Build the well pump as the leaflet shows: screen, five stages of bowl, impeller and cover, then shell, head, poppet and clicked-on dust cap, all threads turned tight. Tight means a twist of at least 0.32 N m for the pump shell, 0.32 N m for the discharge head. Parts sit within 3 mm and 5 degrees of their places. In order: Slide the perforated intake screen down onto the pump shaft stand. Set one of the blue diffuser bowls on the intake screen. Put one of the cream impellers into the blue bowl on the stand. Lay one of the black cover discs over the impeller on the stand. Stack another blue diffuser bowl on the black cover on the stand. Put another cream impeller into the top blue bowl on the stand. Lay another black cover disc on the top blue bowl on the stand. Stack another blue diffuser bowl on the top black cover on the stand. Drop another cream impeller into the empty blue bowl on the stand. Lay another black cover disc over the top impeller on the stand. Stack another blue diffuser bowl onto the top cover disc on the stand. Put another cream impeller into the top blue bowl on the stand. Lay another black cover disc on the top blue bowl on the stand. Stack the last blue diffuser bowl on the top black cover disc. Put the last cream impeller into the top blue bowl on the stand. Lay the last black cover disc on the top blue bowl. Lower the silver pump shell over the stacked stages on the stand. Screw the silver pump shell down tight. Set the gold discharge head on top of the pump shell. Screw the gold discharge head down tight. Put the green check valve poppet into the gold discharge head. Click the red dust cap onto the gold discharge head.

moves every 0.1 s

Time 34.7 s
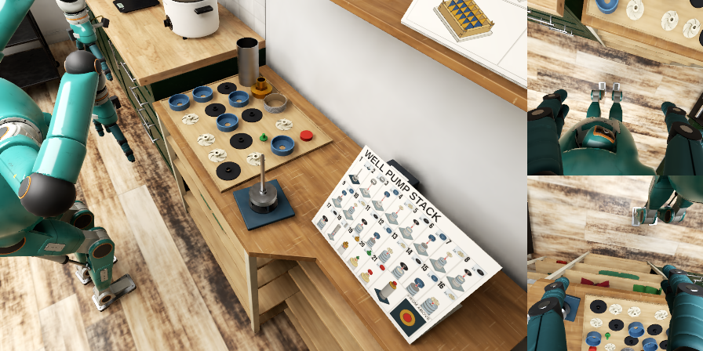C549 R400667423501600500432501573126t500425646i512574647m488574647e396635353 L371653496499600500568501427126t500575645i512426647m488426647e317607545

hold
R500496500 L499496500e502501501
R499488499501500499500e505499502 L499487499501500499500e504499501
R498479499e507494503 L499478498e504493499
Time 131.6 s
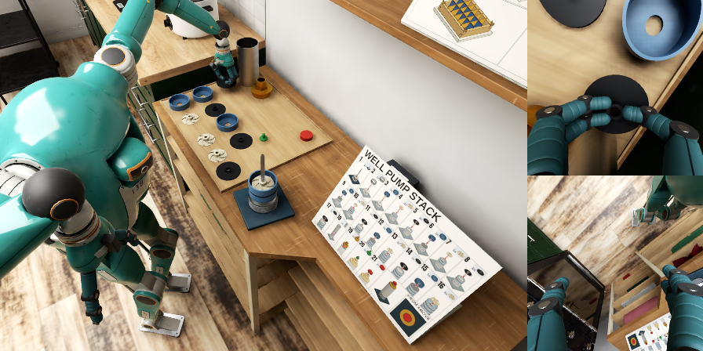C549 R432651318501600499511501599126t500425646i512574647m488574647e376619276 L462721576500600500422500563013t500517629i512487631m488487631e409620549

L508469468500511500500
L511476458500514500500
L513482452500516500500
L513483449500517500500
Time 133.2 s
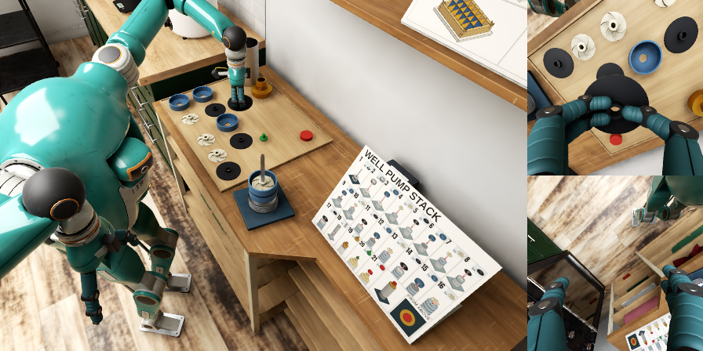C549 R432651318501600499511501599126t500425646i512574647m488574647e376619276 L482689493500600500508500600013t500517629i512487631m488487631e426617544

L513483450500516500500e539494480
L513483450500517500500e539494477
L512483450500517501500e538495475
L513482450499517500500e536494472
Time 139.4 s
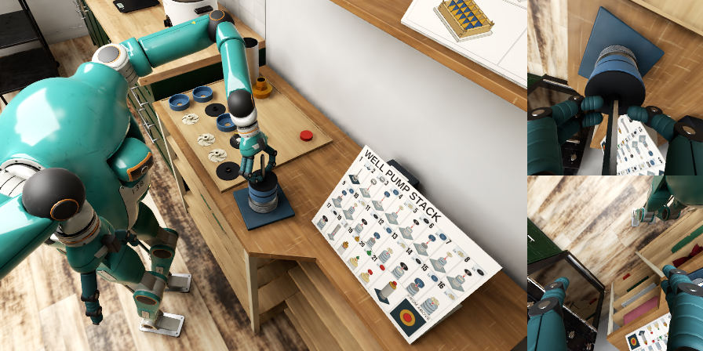C549 R432651318501600499511501599126t500425646i512574647m488574647e376619276 L501698418524594474568503573029t500524630i512478630m488477631e470625503

L500486500
L500493500
L500498500
hold
hold
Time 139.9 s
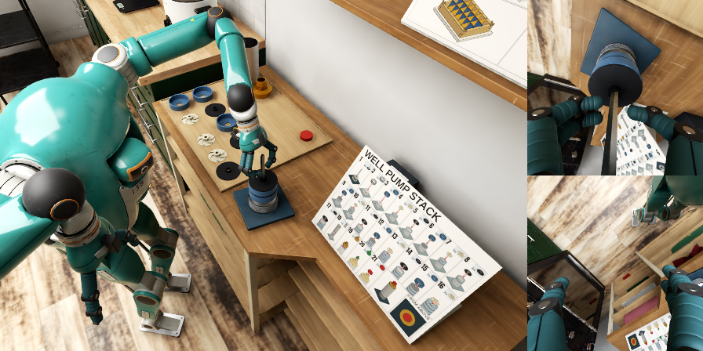C549 R432651318501600499511501599126t500425646i512574647m488574647e376619276 L501694418524594474568503573029t500524630i512478630m488477631e470623504

hold
L495498505t500508501i500492500m500492500
L488497512t500512504i500484509m500484508
L477496522t500517512i500480515m500481514
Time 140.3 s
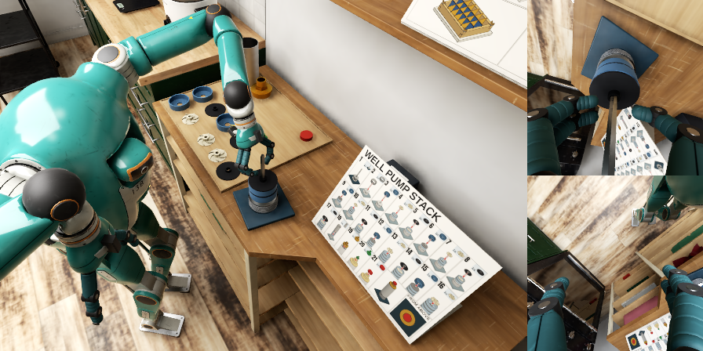C549 R432651318501600499511501599126t500425646i512574647m488574647e376619276 L498693421524594474568503573047t500532632i512468635m488467635e468622506

L469496532t500524514i500477513m500478513
L468498541t500525511i500480508m500480508e471492538
L471502546501501500500t500519505e465493542
L477506550i500490501m500490501e460497542
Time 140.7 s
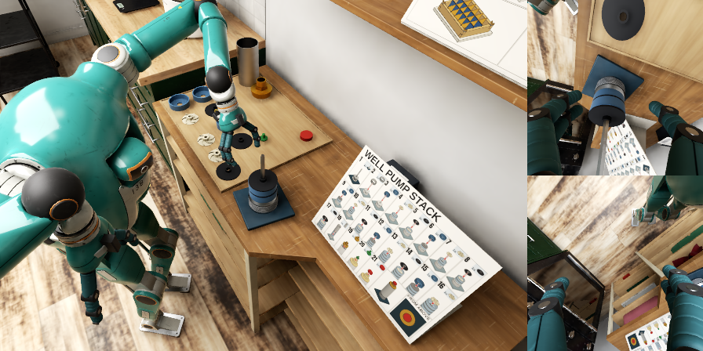C549 R432651318501600499511500599126t500425646i512574647m488574647e376619276 L487692437525594475568502573094t500557646i512446646m488446646e457620522

L482510553501501501500e456501541
L485511553500502501500e451498538
L485511553500502500500
L485510553
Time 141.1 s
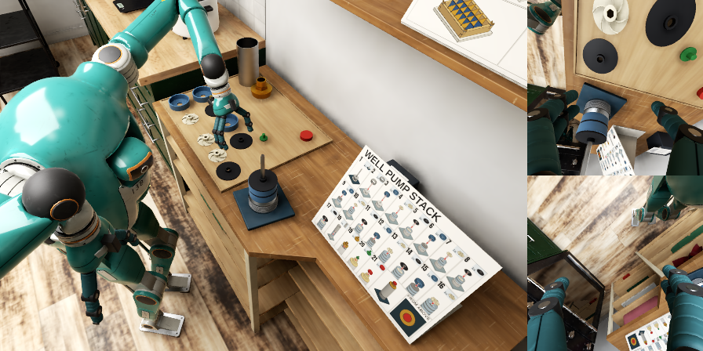C549 R432651318501600499511500599126t500425646i512574647m488574647e376619276 L480696459524594474570502571102t500560646i512441647m488441647e436619539

L485511553501501500500
L485511553501502500500
L485511554
L486510554501501500500
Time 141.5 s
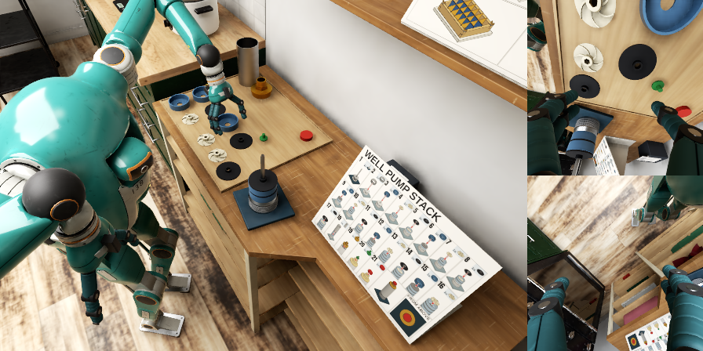C549 R432651318501600499511500599126t500425646i512574647m488574647e376619276 L473702485523594474571502570102t500560646i512441647m488441647e413617548

L485510554502502500500
L485511554e459495501
L485512553
L487516549500502499500
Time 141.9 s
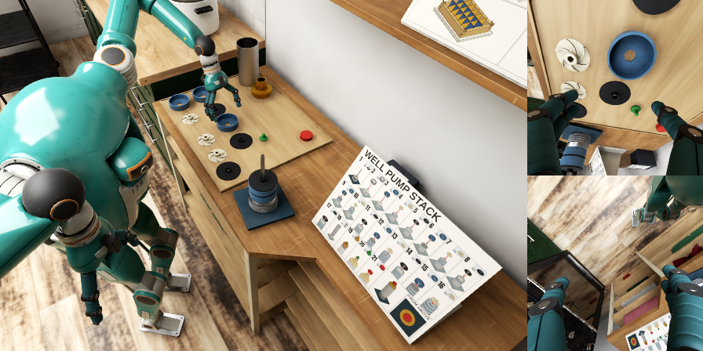C549 R432651318501600499511501599126t500425646i512574647m488574647e376619276 L467706505523594475572501569102t500560646i512441647m488441647e395614549

L488521543
L492524528501501500500
L497523512
L500515502
